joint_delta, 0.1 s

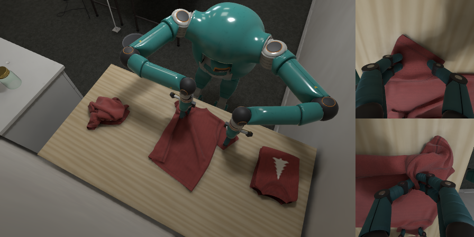R joints 114 49 -71 112 92 -92 -91, 441 -40 32, 0 0 -100, -100 0 0, 1, tips 0 -8 142, 12 10 144, -12 9 144. L joints 113 77 -79 118 -85 82 66, 465 201 18, -1 0 -100, 100 -2 -1, 51, tips 0 35 145, 12 -33 147, -12 -33 147. Torso joints 329. Base. Camera 900 129 950, -40 -18 -90, -43 90 1

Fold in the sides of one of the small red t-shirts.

R500500500498500500498499t500503500i500497500m500499500 L499500500500499499500501t500500500i500500500m500500500 B500500500
